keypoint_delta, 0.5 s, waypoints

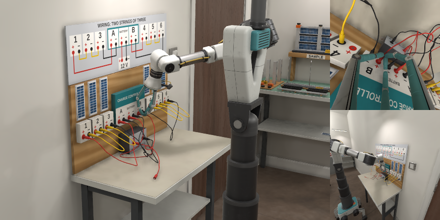R -99 659 2256, -27 95 14, -47 0 -88, 2, tips 0 -10 199, 3 3 199, -6 5 198. Base. Camera 1631, 0 27 96, 100 0 0

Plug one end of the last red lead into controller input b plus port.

R531519484446465544435465525t500498501i508504501m495501501 B500500500
